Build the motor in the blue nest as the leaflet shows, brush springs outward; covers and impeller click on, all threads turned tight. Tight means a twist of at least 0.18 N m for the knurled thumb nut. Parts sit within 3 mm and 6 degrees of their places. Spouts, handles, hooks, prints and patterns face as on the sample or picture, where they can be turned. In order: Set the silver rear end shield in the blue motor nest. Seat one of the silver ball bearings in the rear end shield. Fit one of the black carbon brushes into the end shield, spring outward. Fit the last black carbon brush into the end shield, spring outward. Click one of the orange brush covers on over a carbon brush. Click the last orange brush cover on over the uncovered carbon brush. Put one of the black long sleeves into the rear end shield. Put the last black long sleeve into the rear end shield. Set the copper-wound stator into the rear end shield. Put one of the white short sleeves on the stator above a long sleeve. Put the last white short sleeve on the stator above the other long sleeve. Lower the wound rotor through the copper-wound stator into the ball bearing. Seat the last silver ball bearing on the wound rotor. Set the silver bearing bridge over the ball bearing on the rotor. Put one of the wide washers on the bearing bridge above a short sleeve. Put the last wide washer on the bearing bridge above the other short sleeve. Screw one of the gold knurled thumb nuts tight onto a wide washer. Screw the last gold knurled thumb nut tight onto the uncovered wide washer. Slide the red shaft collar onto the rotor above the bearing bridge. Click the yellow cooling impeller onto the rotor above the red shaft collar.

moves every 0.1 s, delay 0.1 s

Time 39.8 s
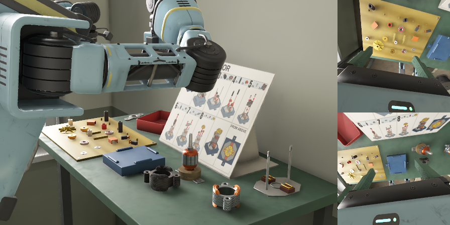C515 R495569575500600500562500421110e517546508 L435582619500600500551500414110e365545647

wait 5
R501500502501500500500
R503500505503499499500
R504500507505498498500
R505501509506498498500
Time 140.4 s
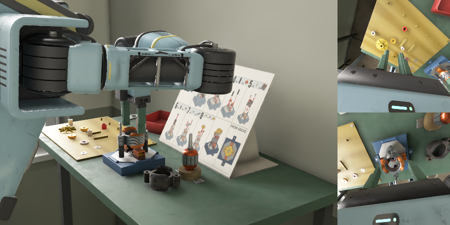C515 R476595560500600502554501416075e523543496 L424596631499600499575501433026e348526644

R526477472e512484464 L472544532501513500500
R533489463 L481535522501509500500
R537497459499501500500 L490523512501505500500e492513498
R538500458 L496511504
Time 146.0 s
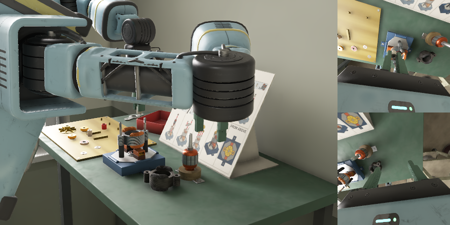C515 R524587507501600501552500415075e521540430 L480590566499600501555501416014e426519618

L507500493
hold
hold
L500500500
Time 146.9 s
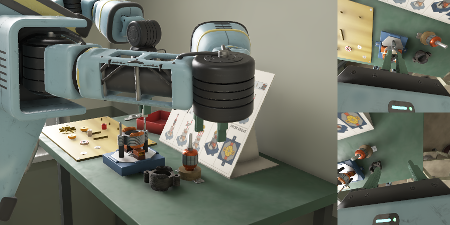C515 R524587507501600501552500415075e521540430 L482591564499600500555501416014e428520616

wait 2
L500500500
hold
L500501500
L500504500
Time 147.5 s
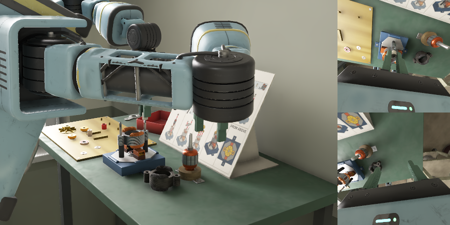C515 R524587507501600501552500415075e521540430 L482593564499600500555501416013e428520616

L500508500
L500515500
L500519500
L500518500
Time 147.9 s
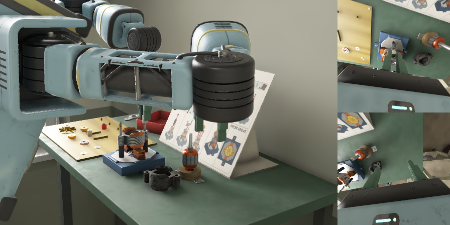C515 R524587507501600501552500415075e521540430 L482597564499600500555501416014e429524616

L500511500
L500506500
hold
hold
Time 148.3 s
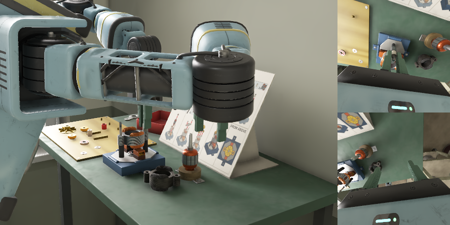C515 R524587507501600501552500415075e521540430 L482601564499600500555501416013e430525616

hold
L499502500500500500510
L499502500500500500508
hold
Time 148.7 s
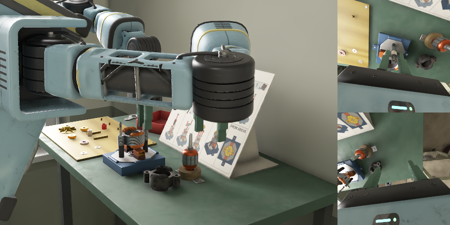C515 R524587507501600501552500415075e521540430 L482602564499600500554501416021e430525616

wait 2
L500499500
L500491500
L500477500e496485500
L495469505500501500500e491479504
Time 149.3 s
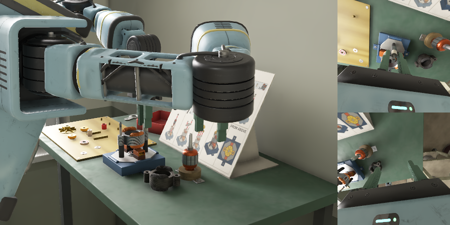C515 R524587507501600501552500415075e521540430 L482597564499600500555501416021e429523617

L488470513
L477480525500501500500
L467492535500501500500
L461498542500502500500
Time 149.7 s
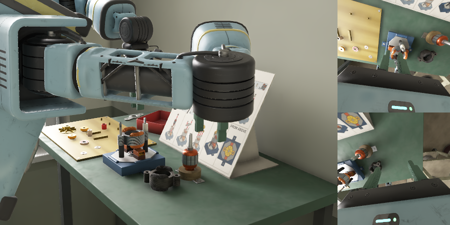C515 R524587507501600501552500415075e521540430 L473588574500600500553501415021e418517626

L459500544500502501500e451499534
L458503545500502501505e447500531
L458508545500502501500e445505528
L458519545500502500500e445512524
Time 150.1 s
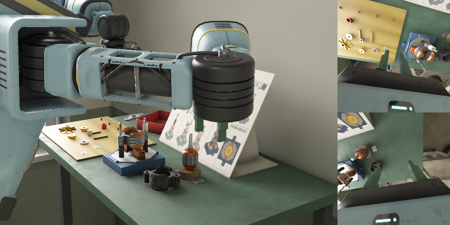C515 R524587507501600501552500415075e521540430 L455590593499600500550500414026e395518639

L458534545501502500500e447520520
L461544542501502501500e452527516
L465548537500502501500e459526511
Re500497500 L474542527
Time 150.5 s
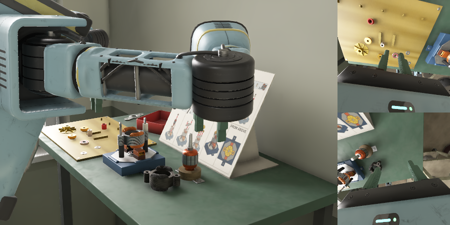C515 R524587507501600501552500415075e521540430 L438607610499600499548500412026e374528646

L485529515
L494516507
hold
hold
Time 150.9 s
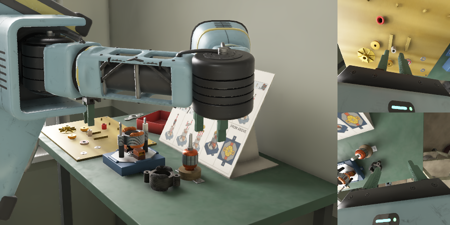C515 R524587507501600501552500415075e521539430 L434615614499600499547500412026e370532647

hold
hold
L501503500
L501507500500501500500
L500513500
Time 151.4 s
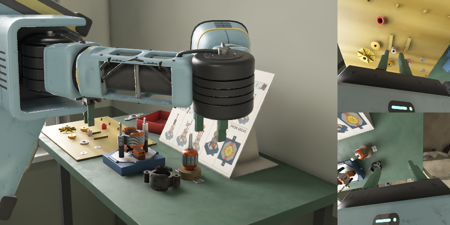C515 R524587507501600501552500415075e521539430 L434616614499600500547500412026e371532647

L500516500
L500514500
L500509500
L500505500
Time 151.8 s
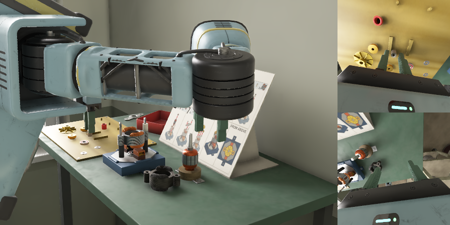C515 R524587507501600501552500415075e521539430 L434622614499600500547500412026e372535647

hold
hold
L500500500500500500484
hold
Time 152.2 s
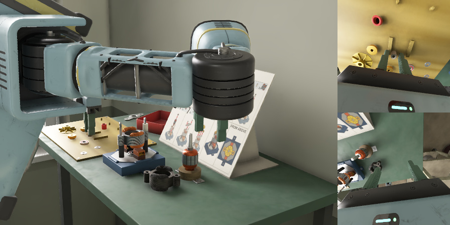C515 R524587507501600501552500415075e521539430 L434622614499600500547500412026e372536647

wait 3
L500500500500500500496
L500500500500500500505
hold
hold
L500492500
L501483499
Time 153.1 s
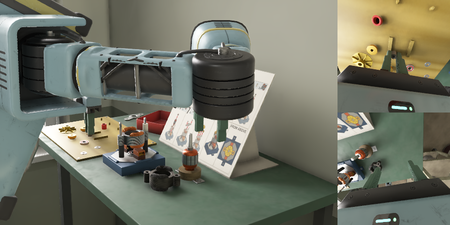C515 R524587507501600501552500415075e521539430 L434622614499600500547500412014e372535647

L503469494
L506457485500499500500
Re500499500 L514449472e518473495
L522448459500498500500e535469491
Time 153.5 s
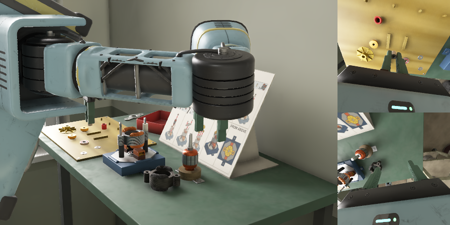C515 R524587507501600501552500415075e521539430 L436610612499600500547500412014e371531647

L526456451e547472486
L527468448500498501500e551477483
L528482447499498500500e553483479
L528493446499498500500
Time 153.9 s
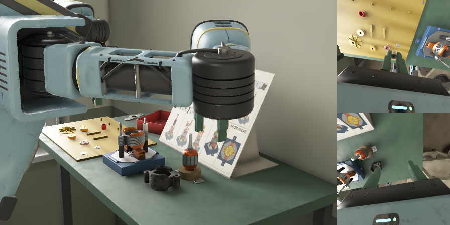C515 R524587507501600501552500415075e521539430 L447591590499600501550501413014e396517639

L528498446499498500500
L528501447500498500500
L526501449500498499500e546498466
L524500453499498499500e539499466
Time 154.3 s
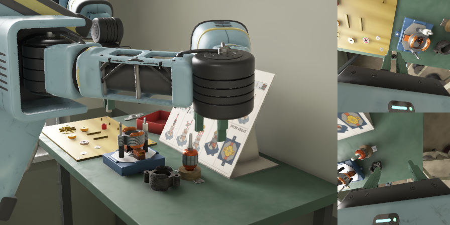C515 R524587507501600501552500415075e521539430 L459590567498600501553502415014e418516625

L518499465e527498473
L511501479500499500500e517502483
L506500491e508500491
hold
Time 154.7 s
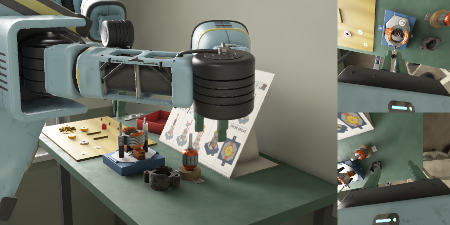C515 R524587507501600501552500415075e521539430 L466590554499600501554501416014e427516617

hold
hold
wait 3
L499500501
hold
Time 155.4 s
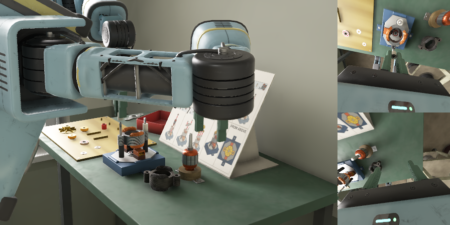C515 R524587507501600501552500415075e521539430 L466590554499600501554501416014e426515617

hold
hold
L500502500
L500505500
L500507500
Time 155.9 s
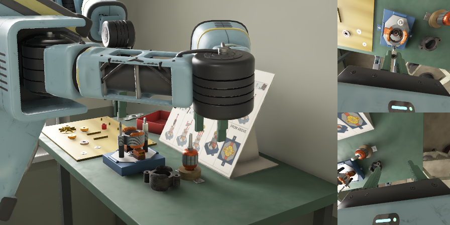C515 R524587507501600501552500415075e521539430 L466590554499600501554501416014e426516617

L500507500
hold
hold
hold
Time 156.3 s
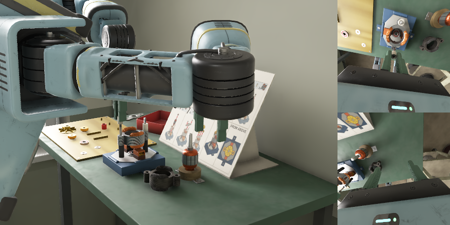C515 R524587507501600501552500415075e521539430 L466593554499600501554501416014e427517617

L500509500
L500517500
L500521500
L500520500
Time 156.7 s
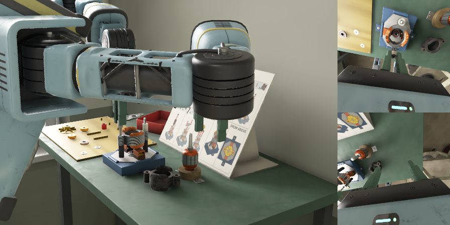C515 R524587507501600501552500415075e521539430 L466597554499600501554501416014e428520617

L500512500
hold
L500502500
hold
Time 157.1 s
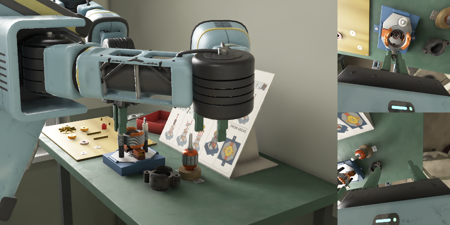C515 R524587507501600501552500415075e521539430 L466601554499600501554501416014e429522617

L500502500500500500510
L500502500500500500508
hold
hold
R500499501500500500460
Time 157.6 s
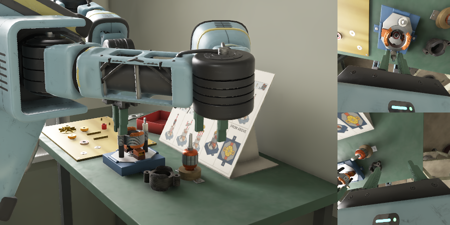C515 R524587507501600501552500415075e521539430 L466602554499600501554501416022e429522617

R498495506500500500460 L500499501
R496490514500501500463 L500497501
R492492529500502500500 L500486500
R488496542500503500500 L499474502e493482502
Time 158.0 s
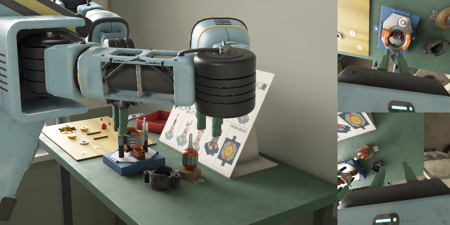C515 R523584511501600501552500414034e523538437 L466601554499600501554501416022e428521617

R485500551500503500500 L496468510
R485503553500503500500 L491470520
R486516546500502500500 L483482533
R490526534500502500500 L478494545
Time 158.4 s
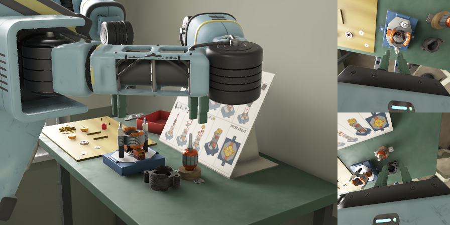C515 R517585533500600501548500412032e528540459 L463588560499600501554501416022e419514623

R494524518 L475500552e453502536
R498513506 L474500554500501500500e448501533
R500504501 L474499554
R500501500 L474500554
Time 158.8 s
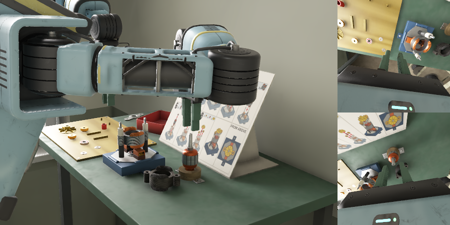C515 R515593540500600500547500412032e529543464 L454588579499600500554500416022e404515635

L474500555
L474500555e445508515
L475500553e448507510
L477500548e454508506
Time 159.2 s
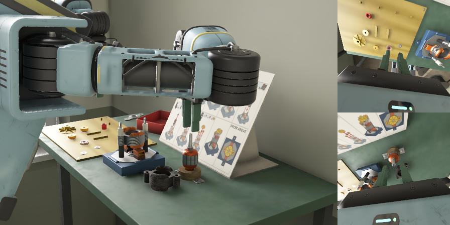C515 R515593540500600501547500412032e529543464 L443587602499600500553500416022e379519644

L483500536
L489500522
L495500510
hold
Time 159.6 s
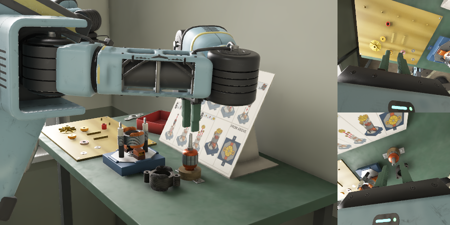C515 R515593540500600501547500412032e529543463 L435587618499600499553500415022e363522646

hold
hold
hold
R500503500
R500506500
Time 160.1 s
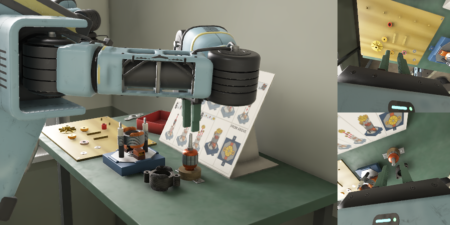C515 R515593540500600501547500412032e529543464 L435587619499600500554500416022e363522646

R500513500
R500518500
R500521500e499507501
R499519500e499506501
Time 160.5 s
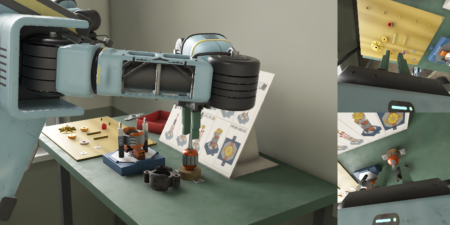C515 R515600540500600500547500412032e528546463 L435587618499600500554500416022e363522646

R500514500e500503499
R500510500e500503500
hold
hold
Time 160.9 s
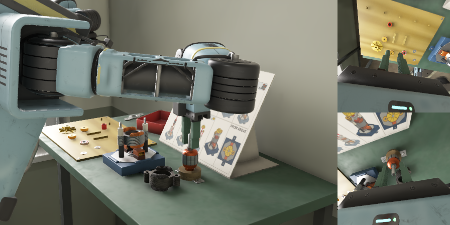C515 R515605540500600500547500412032e528547463 L435587618499600500554500416022e363522646

R500500500
R500501500500500500468
hold
R500500500
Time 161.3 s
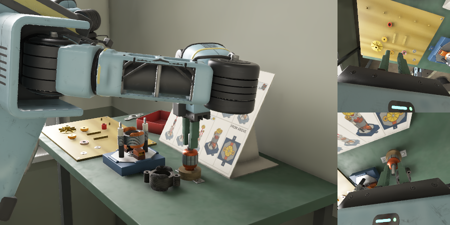C515 R515605540500600500547500412010e528547463 L435587618499600500554500416022e363522646

hold
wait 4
R500494500
R499486500
R497471502
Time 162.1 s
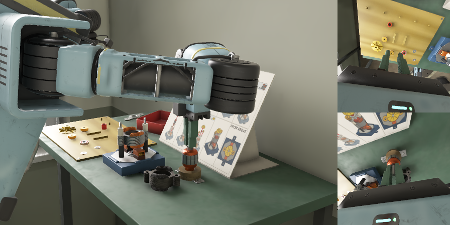C515 R514603540500600500547500412010e528546463 L435587618499600500554500416022e363522646

R493458504
R482450510500499499500
R471449516500498499500
R461451521500497500500
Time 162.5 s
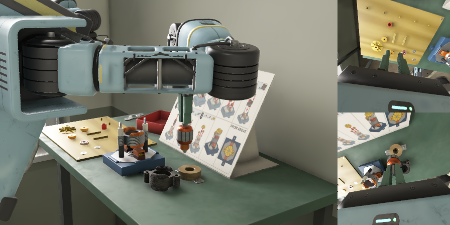C515 R507584544501600500548500412010e529538470 L435587618499600500554500416022e363522646

R455454524500497500500e494474542
R452465525500497500500e491476544
R453478525500497500500e488481544
R457497522500497500500
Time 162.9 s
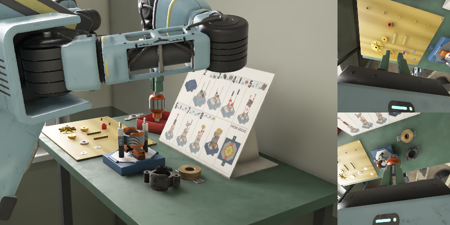C515 R490570553500600500551500414010e526530484 L435587618499600500554500416022e363522646

R463512519
R475521513500499501500
R486521507
R495513502
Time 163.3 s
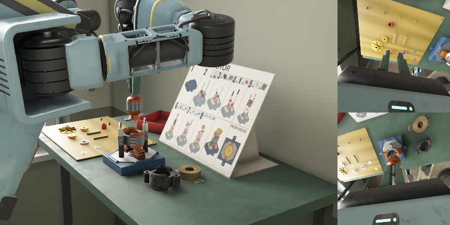C515 R476576560500600500553500416010e522531498 L435587619499600500554500416022e363522646

R499504500
R500499500
hold
R500499500
R500504500
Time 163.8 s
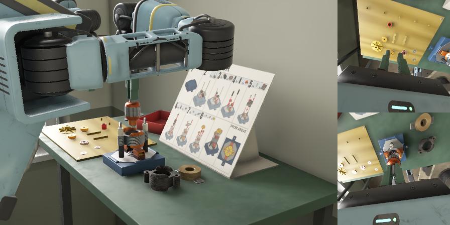C515 R475578560500600500553500415010e521533499 L435587619499600500554500416022e363522646

R500510500500499499500
R500519499
R499525499500500500500
R500529500
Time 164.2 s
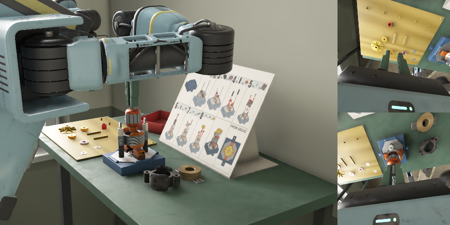C515 R475586560500600500554500416010e522538499 L435587618499600500554500416022e363522646

R500529500
R500522500
R500513499
R500505500
